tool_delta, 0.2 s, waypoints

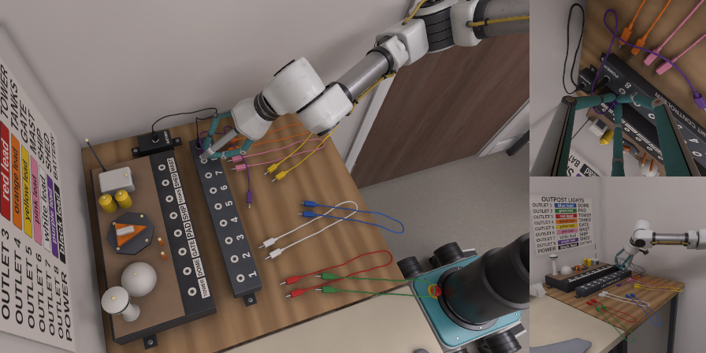R -98 733 491, -62 79 -1, 32 24 -92, 5, tips 0 -11 199, 4 2 198, -9 6 199. Base. Camera 802, 4 86 51, 100 -5 0

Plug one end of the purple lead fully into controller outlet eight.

R505502505500500500495t499510497i500500500m511487494 B500500500
